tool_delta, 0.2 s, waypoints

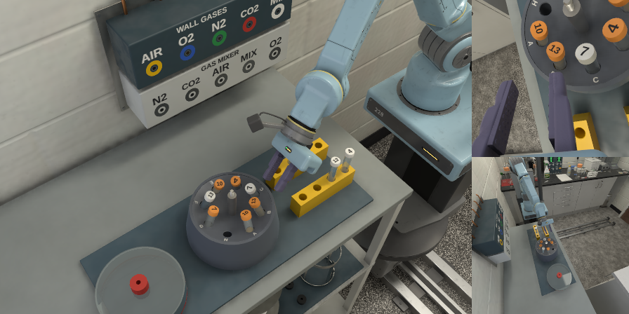R 64 786 563, -49 72 -50, -49 25 84, 30. Base. Camera 966, -1 79 61, 100 1 0

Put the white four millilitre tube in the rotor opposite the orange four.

R473500476492509501500 B500500500
